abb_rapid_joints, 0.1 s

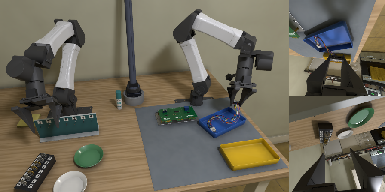R joints -18 -41 139 37 69 -12, 300 -322 133, 75 14 -65, -11 99 9, 75. L joints -55 -26 132 65 58 -67, 207 412 90, 51 -19 -84, 27 96 -6, 33. Camera 884 -56 650, -81 10 -58, 13 99 0
T_ROB_R: MoveAbsJ [-17.6,-41.5,138.9,36.7,69.1,-12.3], vmax, fine, tool0;
T_ROB_R: g_MoveTo 75.0;
T_ROB_L: MoveAbsJ [-55.1,-26.3,132.4,64.7,58.0,-66.8], vmax, fine, tool0;
T_ROB_L: g_MoveTo 33.4;

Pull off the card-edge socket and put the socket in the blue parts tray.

T_ROB_L: MoveAbsJ [-54.8,-26.9,134.0,64.5,59.3,-67.8], vmax, fine, tool0;
T_ROB_L: g_MoveTo 23.4;
